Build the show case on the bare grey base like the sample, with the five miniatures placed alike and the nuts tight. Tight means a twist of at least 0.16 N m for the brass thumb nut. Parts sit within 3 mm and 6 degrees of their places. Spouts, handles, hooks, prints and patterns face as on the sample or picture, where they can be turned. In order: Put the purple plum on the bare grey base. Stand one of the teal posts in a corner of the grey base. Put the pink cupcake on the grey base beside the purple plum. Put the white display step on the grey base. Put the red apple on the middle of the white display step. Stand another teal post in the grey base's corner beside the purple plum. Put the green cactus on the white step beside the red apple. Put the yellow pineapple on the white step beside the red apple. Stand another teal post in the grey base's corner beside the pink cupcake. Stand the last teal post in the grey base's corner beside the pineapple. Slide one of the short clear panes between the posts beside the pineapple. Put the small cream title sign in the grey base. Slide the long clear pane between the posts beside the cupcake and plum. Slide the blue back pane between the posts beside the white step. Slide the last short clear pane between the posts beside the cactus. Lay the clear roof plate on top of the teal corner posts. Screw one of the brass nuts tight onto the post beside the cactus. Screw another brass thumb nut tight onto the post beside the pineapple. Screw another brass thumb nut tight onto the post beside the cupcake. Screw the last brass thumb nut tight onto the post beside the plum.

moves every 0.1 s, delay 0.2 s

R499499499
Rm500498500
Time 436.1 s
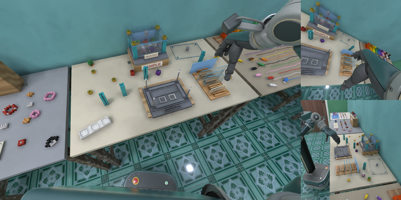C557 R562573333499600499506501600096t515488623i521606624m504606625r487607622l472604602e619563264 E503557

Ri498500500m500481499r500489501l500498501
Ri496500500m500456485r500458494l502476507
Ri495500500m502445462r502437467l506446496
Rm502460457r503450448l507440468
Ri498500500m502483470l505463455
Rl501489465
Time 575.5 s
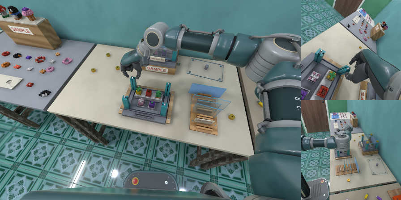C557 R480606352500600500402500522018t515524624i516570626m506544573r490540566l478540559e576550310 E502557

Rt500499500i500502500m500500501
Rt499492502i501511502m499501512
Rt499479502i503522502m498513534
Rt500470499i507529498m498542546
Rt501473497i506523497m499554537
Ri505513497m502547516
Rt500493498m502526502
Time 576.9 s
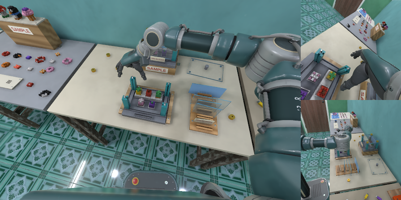C557 R480606352500600500402500522096t515488623i524606624m506606625r490540566l478540559e576550310 E502557

R517480492500491500500t500515501i500486501m500488500
R529483485500487500500t500510500i500490500m500488500
R537490482500485500500t500509499i500491499m500488500
R539496482500483500500t500512500i500491500m500488500
R537500483500482499500t500513500i500490500m500488500e523505486
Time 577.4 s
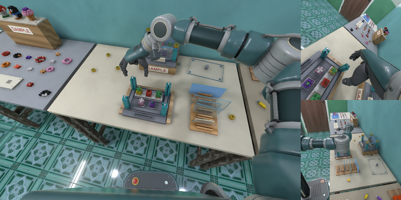C557 R487599348499600500400499510072t515505625i524590626m506593625r490540566l478540559e582549307 E502557

R534501483500482499500t500511500i500488500m500488500e521501486
R532500484500483499500t500509500i500488500m500488500
R532500485500483499500t500509500i500487500m500488500
R531500486500482500500t500509500i500488500m500488500
R530500486499482500500t500509500i500493500m500494500
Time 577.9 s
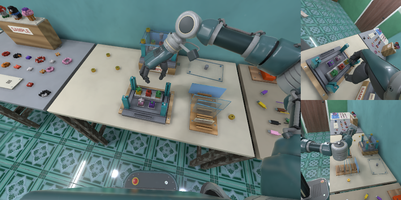C557 R507598340500600501402500478037t515521625i524573626m506573626r490540566l478540559e594551298 E502557

R529500486499483499500t500504500i500496500m500495500
R529499486500483499500m500499500e511498490
R530499485500482499500t500504499i500497499m500496499r500500499l501500500
R530499485500482499500t500502500i500500499m500499500r500499500
R531500485500483499500
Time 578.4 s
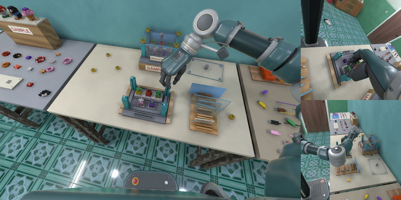C557 R523597333499600501415500448016t515531625i524561626m506562626r490540566l478540559e601552292 E502557

R532500485499483499500m500501500
R533500485499483499500
R534500484500483499500r500501500e512498485
R537500482500483499500e514495482
R539501481500483499500
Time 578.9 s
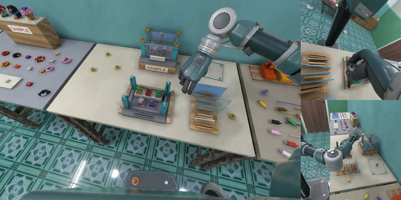C557 R541597325499600500436500423013t515533625i524561625m506561625r490540566l479540559e607553286 E502557

R537508483500485499500
R531514486500487499500
R518518491499492499500
R505518497
R499511500
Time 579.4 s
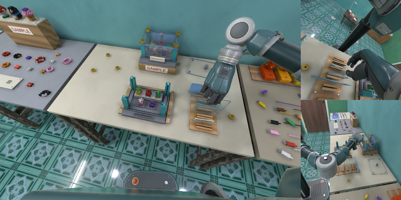C557 R561601316500600501461500408013t515533625i524561625m506561625r490540566l479540559e614554276 E502557

hold
R499500499501500500500
hold
R499499499
hold
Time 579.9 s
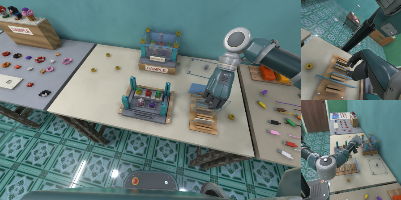C557 R563606316500600500464500407013t515533625i524561625m506561625r490540566l479540559e615556275 E502557

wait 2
R499502497500499500500
R500506495500498500500
R500507495500498500500
R500507497
R499509498
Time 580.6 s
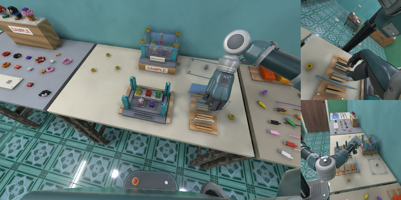C557 R563608315500600500465500406013t515533625i524561625m506561625r490540566l479540559e615556275 E502557

R499510499
R499510499
R499509499
R499506499
R499503499
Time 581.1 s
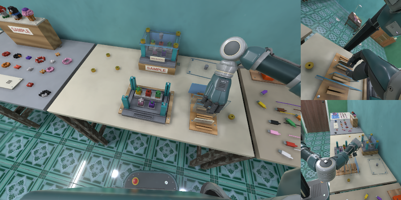C557 R563613314500600500466500406013t515533625i524561625m506561625r490540566l479540559e615558274 E502557

R499501499
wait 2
Rt500506500i500496501m500495500
hold
Rt500506500i500495500m500495500
Rt500506500i500493500m500495500
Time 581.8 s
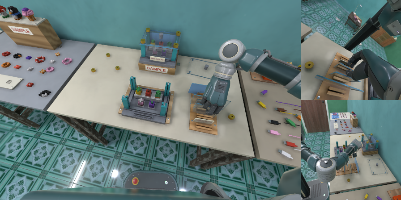C557 R563615314500600500466500406011t515534625i524560625m506560625r490540566l479540559e615559274 E502557

Rt500505500i500493500m500495500
Rt500504499i499498499m500499499
Rt501511495i498496497m499497497r500500498l500500499
Rt502518493i498494496m499494496r500500497l500500497
Rt502519492i499493496m499492496
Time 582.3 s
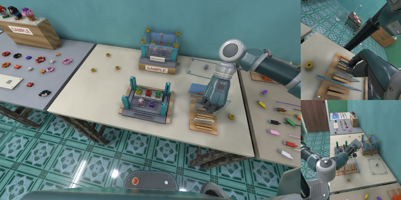C557 R563614314500600500466500406000t515539626i524554627m507554626r490540566l479540559e615559274 E502557

Ri498492496r500500497l501500498
Rr500500497l501501498
Rm500491496l500501498
Rt502516494r500500497l500500498
R499495499i499491497l500500498
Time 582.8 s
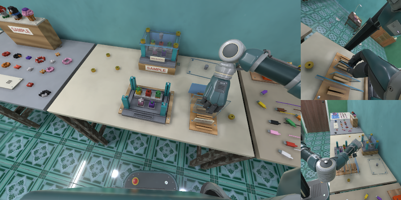C557 R563615314500600500466500406000t515542624i523555625m506555625r490540562l479540556e615559274 E502557

R499486499r500500497l500500498e500492501
R499473499
R499460499r499501498l500501498
R495453500500502500500
R488452501500506500500
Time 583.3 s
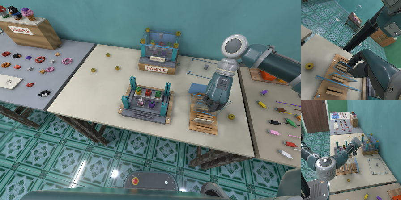C557 R563609314500600500466500406000t515541624i524554626m507554625r491540558l479541552e615556274 E502557

R476462504501511500500r500501499
R463479508501515500500e491491514
R457491509501517501500e490494515
R458496509501518501500r500502499e491497513
R461497508501519501500e492499511
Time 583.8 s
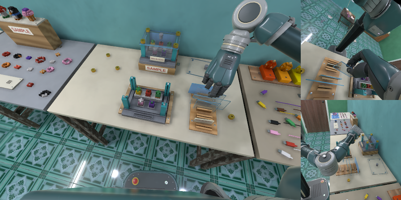C557 R553589317500600501452501412000t515541624i524554626m507554625r490542556l478541551e613550278 E502557

R462497507501519502500e493498509
R463498507502518502500
R465498507502518502500
R466498507502518502500
R466498507501518502500
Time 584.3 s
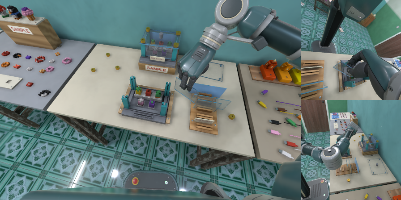C557 R533586321499600503426502433000t515541624i524554626m507554625r490543556l478541551e608547285 E502557

R466498507501518502500
R466498507502518502500
R466498507502518502500e491493509
R466497506501518502500e491492509
R465497507501519503500e489492510
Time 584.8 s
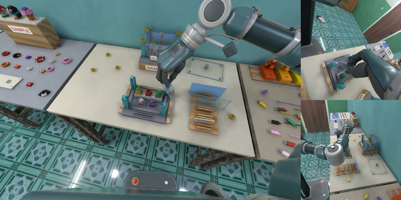C557 R515585326498600506408500462000t515541624i524554626m507554625r490543556l478541551e603547290 E502557

R463498508502518503500e486492512
R461497508502518502500e481490515
R459497508501518502500e476487517
R456498509501518503500e472485518
R455502510501517503500
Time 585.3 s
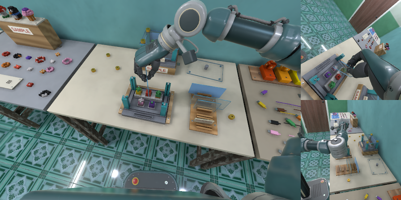C557 R495584330497600509400497495000t515541624i524554626m507554625r490543556l478541551e595542297 E502557

R463508507501513502500
R480515503501508501500
R494514500501504501500
R500508499
hold
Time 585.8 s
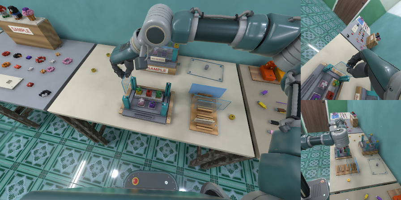C557 R477587335496599511402494521000t515541624i524554626m507554625r490543556l478541551e583537305 E502557

hold
hold
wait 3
R499502500
R498504500
R498506499
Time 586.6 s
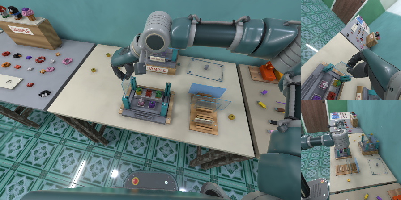C557 R477589335496599511403493522000t515541624i524554626m507554625r490543556l478541551e582538305 E502557

R499507498
R499506497500499500500t503517494
R499504497
R499504498498500500500
R499505500496500500500
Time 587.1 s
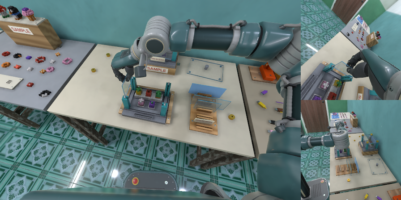C557 R476592335495599511402493521000t515541624i524554626m507554625r490543556l478541551e582540306 E502557

R500506503494500501500
R500508504493500501500e500507501
R500507502495500501500
hold
R499502498
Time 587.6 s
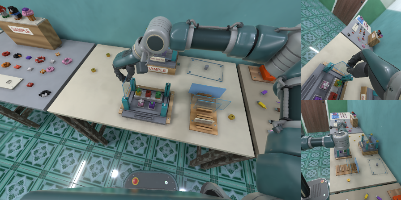C557 R477594336494600503403493522000t515542624i524554626m507555625r490543556l478541551e582542306 E502557

hold
Ri498492497m498490495
hold
hold
hold
